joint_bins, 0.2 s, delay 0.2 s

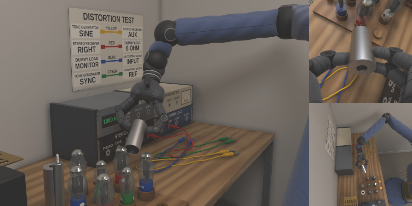R joints 97 44 -100 103 -60 35 118, 710 -85 129, -28 55 -79, 80 58 13, 37, tips 0 -30 158, 15 30 160, -15 29 160. Torso joints 677. Base. Camera -6 529 403, 71 -68 -19, -69 -72 0

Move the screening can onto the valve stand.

141 113 118 129 116 119 91 37 128 128 128 128 128 128 128 128 128 128 128 128 128
